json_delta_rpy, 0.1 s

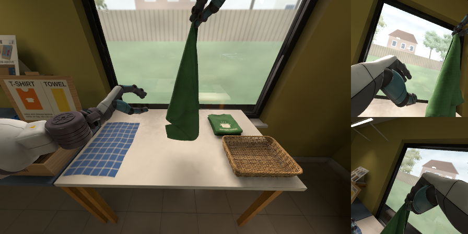R 713 -68 628, 47 51 -72, 68 31 66, 0, tips 21 48 154, 30 64 155, 7 62 155. L 680 140 350, 51 -75 -43, -79 -21 -58, 50, tips 22 -23 153, 30 -93 154, 6 -93 154. Base. Head 0 35. Camera 232 0 582, 82 0 -57, 0 -100 0

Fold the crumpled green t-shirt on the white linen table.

{"right": {"position": {"x": -7.3, "y": -10.4, "z": 3.8}, "rotation": {"roll": 0.3, "pitch": -0.7, "yaw": 0.0}}}
